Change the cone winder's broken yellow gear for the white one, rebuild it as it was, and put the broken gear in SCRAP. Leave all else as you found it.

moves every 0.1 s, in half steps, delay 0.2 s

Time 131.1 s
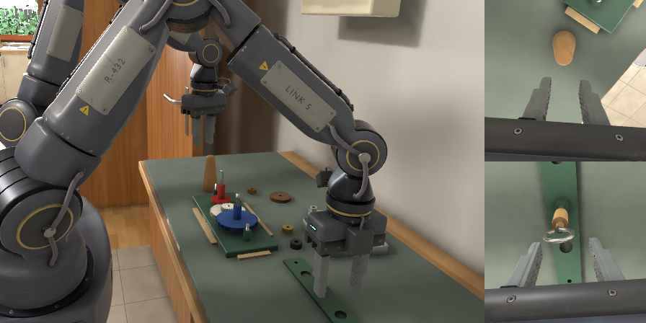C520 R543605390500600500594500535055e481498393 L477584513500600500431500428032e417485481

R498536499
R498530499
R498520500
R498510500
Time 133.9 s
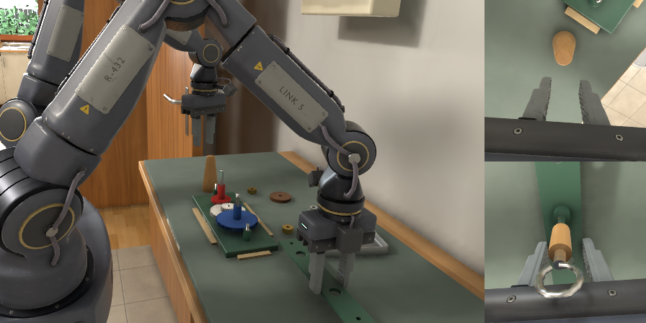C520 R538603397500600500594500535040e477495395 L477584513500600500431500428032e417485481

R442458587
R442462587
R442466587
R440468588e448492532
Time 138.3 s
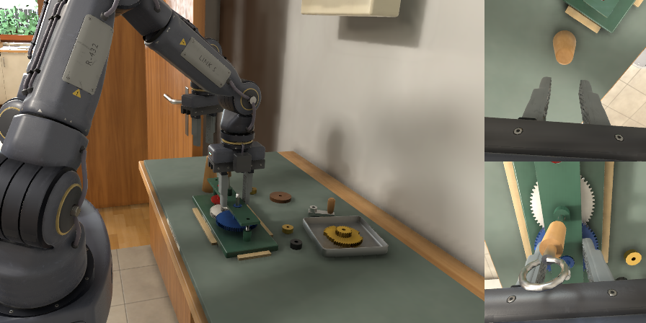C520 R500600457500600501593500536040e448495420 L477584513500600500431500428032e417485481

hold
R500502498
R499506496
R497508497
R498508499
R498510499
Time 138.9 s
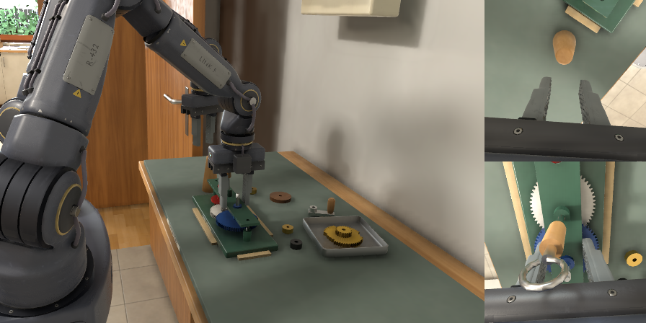C520 R500601457500600500593500536040e448495421 L477584513500600500431500428032e417485481

R500512498
R500512498
R500508498
hold
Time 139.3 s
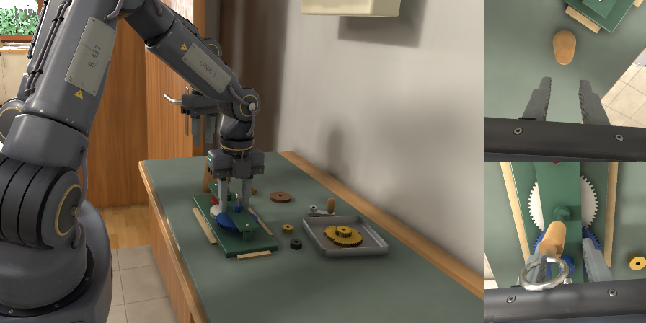C520 R500604457500600500593500536040e449496422 L477584513500600500431500428032e417485481

R497500497
hold
hold
R500500498498500500515
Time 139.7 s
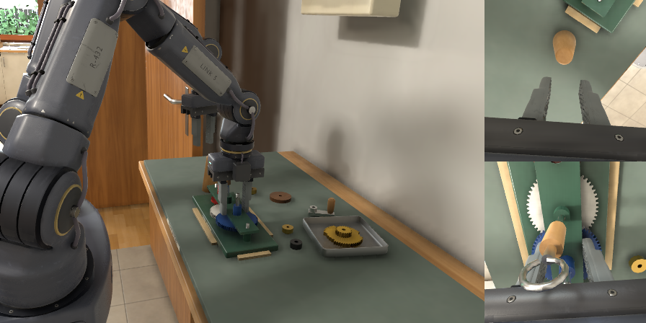C520 R500605457500600501593499536040e449496422 L477584513500600500431500428032e417485481

hold
R500500498500500500500
hold
hold
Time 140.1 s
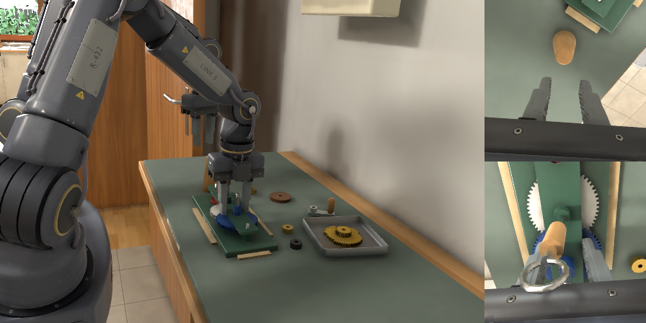C520 R500605457500600500593500536040e449497422 L477584513500600500431500428032e417485481

hold
hold
hold
hold
hold
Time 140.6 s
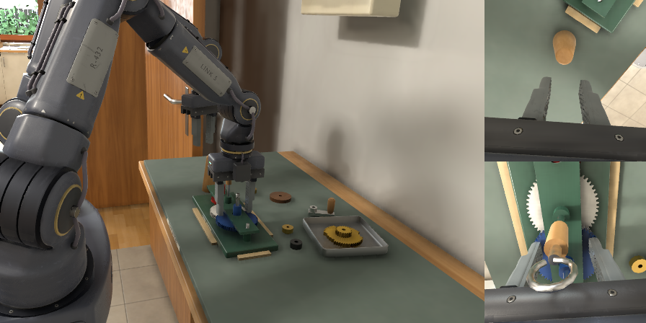C520 R500605457500600500593500536055e449497423 L477584513500600500431500428032e417485481

R498490499 L507500496500492500500
R498476499 L523504492502480500500
R500456498 L545512489502470500500
R499436496 L564518484500464500500
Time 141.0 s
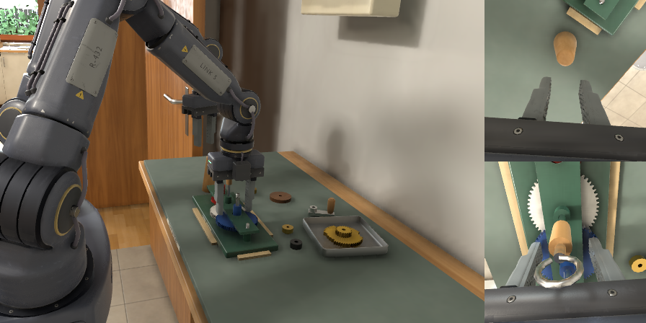C520 R500603457500600500593500536055e449496422 L479585513500600500436500423032e420486480

R503436497500480500494 L578526480500460500500
R510452498500446500500 L583532479500458500500
R518472497500422500500 L582540481502458500500
R524482496500414500500 L576546483501460498500
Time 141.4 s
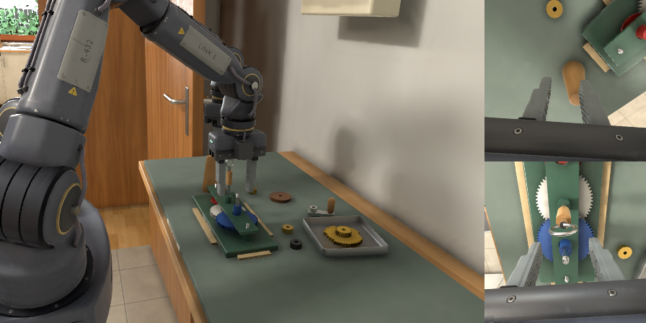C520 R501591457500600500586500552055e448492415 L495590509499600500460500408032e435493475

R528488495500410500494 L566550485500466498500
R530492495500412500500 L547550488500472498500
R532494496500412500494 L527546493500480498500
R532498496500414500500e539510490 L514536497500486498500
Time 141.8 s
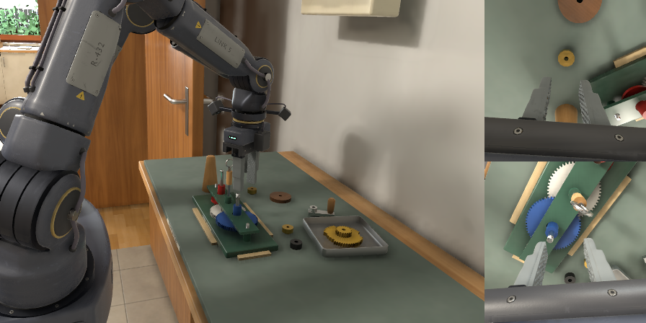C520 R507589456500600500538500593043e457491409 L509601506499600500484500401032e449503472

R534502495500414500500 L504522499500492500500
R534504495500412500500 L500508498
R534506495500412500500
R534510495500410500500
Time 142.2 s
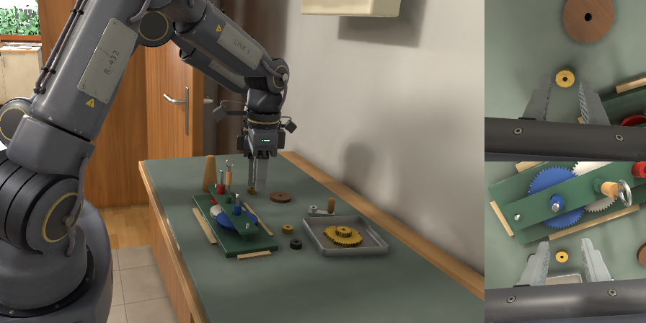C520 R514589455500600500476500597037e465493407 L511606506499600500491500400032e453507471

R534514495500412500497
R534518495500412500500
R532524496500410500500
R530528496502410500500
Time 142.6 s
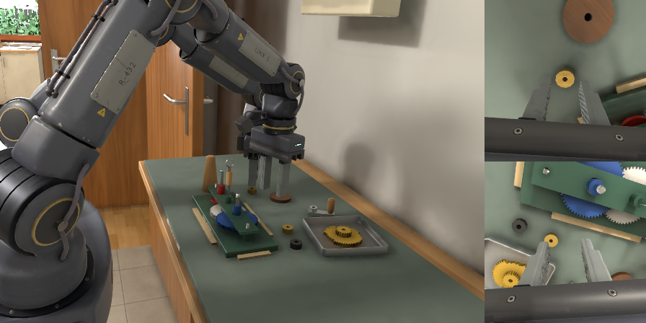C520 R522592454499600500422500563037e474497404 L511606506499600500491500400032e453507472

R528536497502412500500
R524544496500416498500
R518548497500428498500
R508542498500448500500
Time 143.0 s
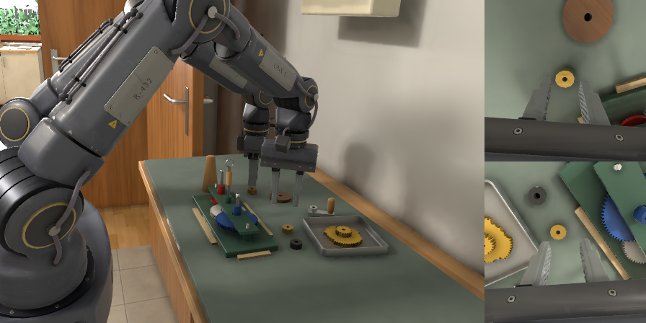C520 R528600454500600500400500505034e483502402 L511606505499600500491500400032e453507471

R502528500502470500500
R498512499502486500500
hold
hold
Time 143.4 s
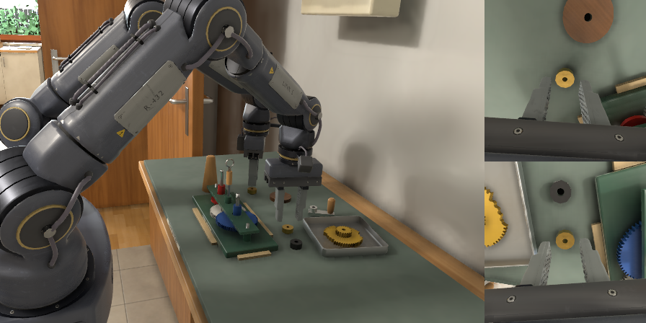C520 R530606454500600500402500478034e487506402 L511606505499600500491500400032e453507471

hold
hold
hold
R498498500
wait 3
R500516500 L498514499
R500530500 L498530499501500498500
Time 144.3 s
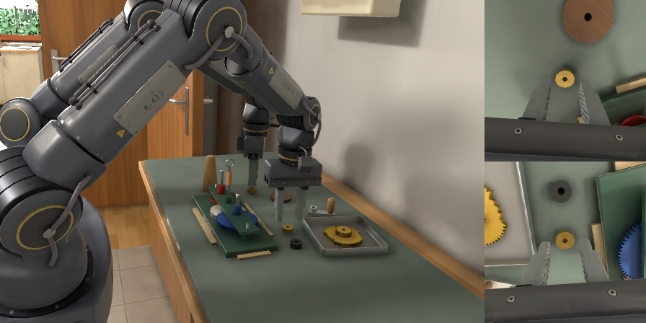C520 R529606454500600500402500479034e487506402 L511606505499600500491500400032e453507471

R498534499498500500500 L498534500
R498526499 L498526500
R498514499 L498514500
L498504499
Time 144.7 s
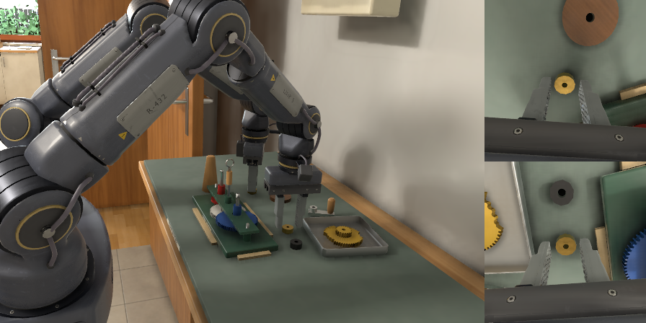C520 R530612454500600499402499479034e489509404 L511612506500600500491501400032e455509472

L498498499500500500500
hold
R498498500500500500494 L498498500500500500494
hold
hold
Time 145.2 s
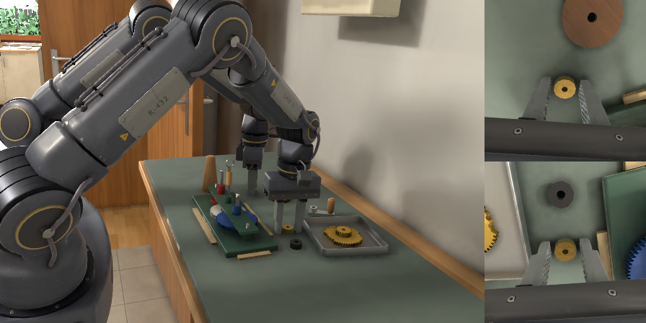C520 R530613454500600499402500479034e489509404 L511613505500600500491500400032e455509472

L500498498500500500494
R498498499500500500494
L498500499500500500494
R498498499502500500494
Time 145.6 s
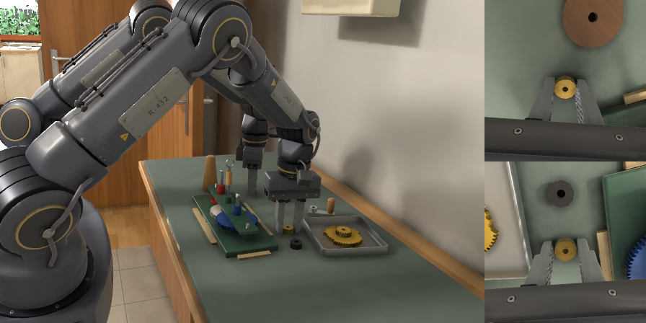C520 R530613454500600499402499479023e489509405 L511613506500600500491500400024e455510472

hold
R498498500500500500494 L498496499
R498488500 L498488499
R498476499500494498500 L495474497500498500500
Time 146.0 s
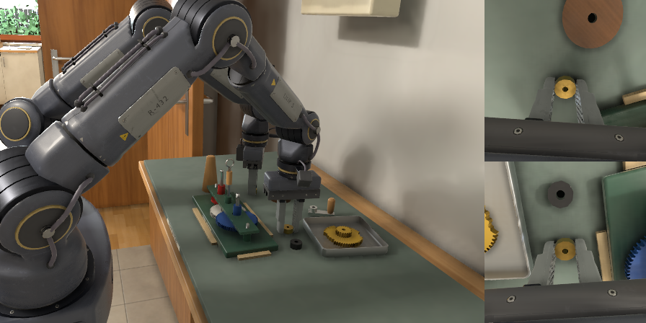C520 R530613454500600500402500479022e489509404 L511613505500600500491500400024e455509472

R490462492501460498500 L478452485500486500500
R480458487500424500500e494480469 L457438468500474500500
R474462478500406500500e496480462 L438438450500466500500
R469468475500402500500 L425450443500464500500
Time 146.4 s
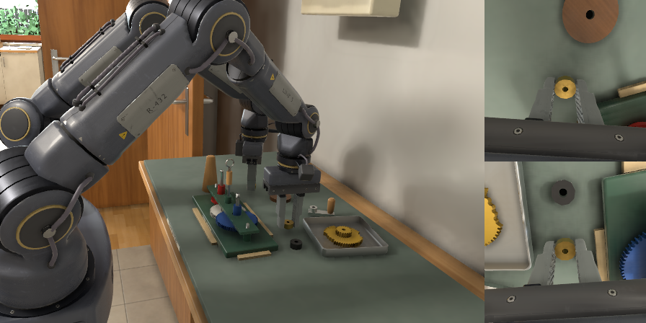C520 R528608453500600500408500460022e487505400 L508606504500600500498500400024e449503468

R464472474500402500500 L426466445500464500500e447460437
R463474474500402500500 L434482451500468502500e463480427
R462478473500402500500 L454498464500474502500e486500436
R464480472500402500500 L472510478500480502500e502512452
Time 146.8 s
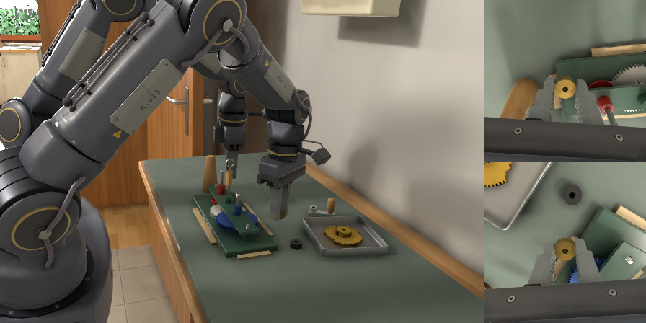C520 R522601448500600500456500410022e486501390 L493597493501600500523500403024e437494456

R463482474500402500500 L487512491500490500500e511514470
R463486474498400500500 Le510510481
R463492474498400500500
R467496475500404502500
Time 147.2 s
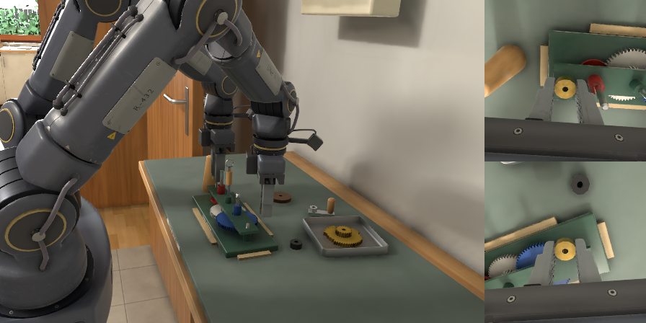C520 R514598443500600500526500403022e485498381 L488599489500600500534500406024e437496448

R472504480500408502500
R480512487500422500500
R488512493500452500500
R495506497500482500500
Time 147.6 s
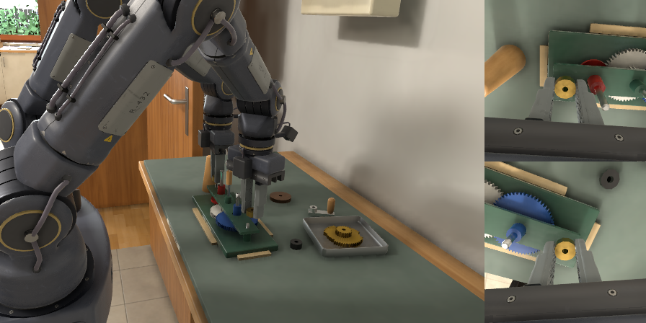C520 R508598438500600500581500441022e486499375 L488599488500600500534500406024e437496448

hold
hold
hold
hold
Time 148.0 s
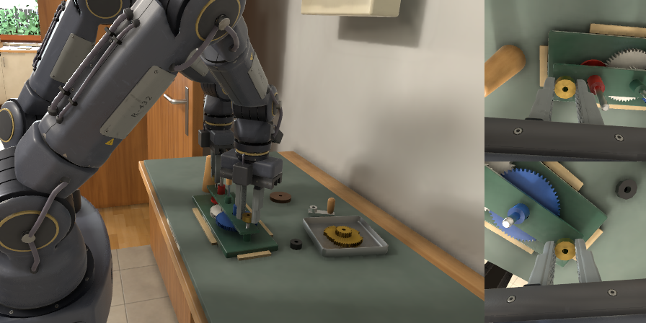C520 R507599438500600500588500453022e487499374 L488599489500600500534500406024e437496448

hold
L496500501
hold
hold
L498498500
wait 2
R498500500 L498500500
R496502499 L498504500
R496506499 L498506500
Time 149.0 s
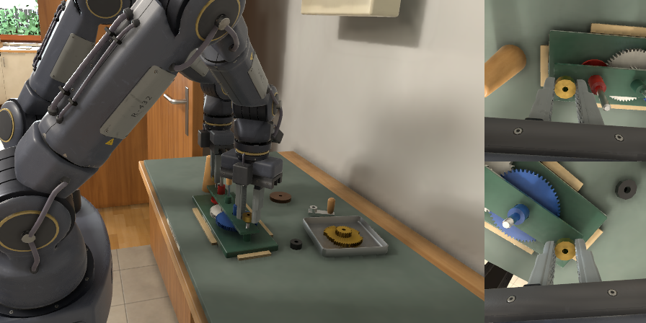C520 R507599438500600500588500453022e487499374 L488599489500600500534500406024e437496448

R498508500 L498508499
R498508500 L498508499
R498506499 L498508500
R498504499
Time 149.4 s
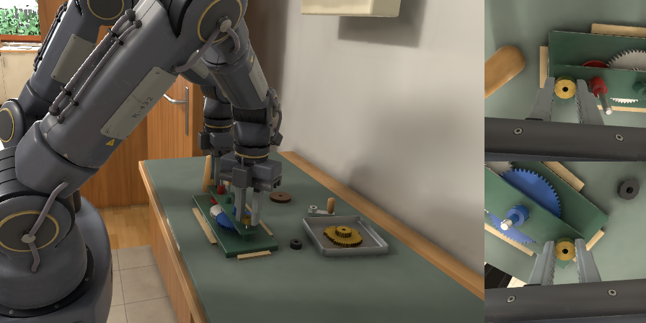C520 R507601438500600500588500453022e487500375 L488601489500600500534500406024e438497448

R498502500500506500500 L498502500498506500500
R498502500500548500500 L498502500500546500500
R498502500500592500500 L498502500500590500500
R498502500500616500500 L496502501500614500504
